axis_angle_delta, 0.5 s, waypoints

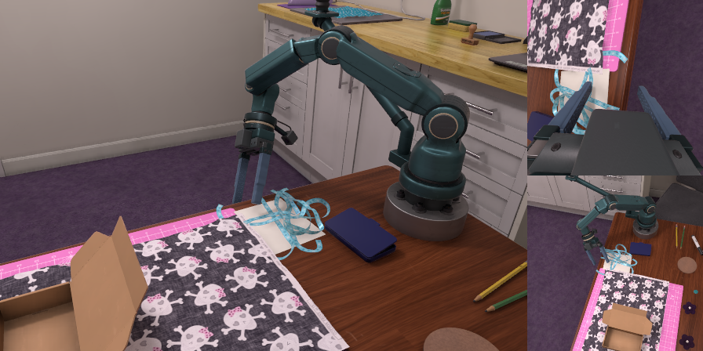R 286 -194 761, 41 48 -77, 8 -86 -50, 80. Camera 595 476 1220, -40 -78 -48, -89 45 2

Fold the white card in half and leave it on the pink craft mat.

position: 0.1 0.5 -1.4; rotation: -0.79 -0.08 -0.61 0.1
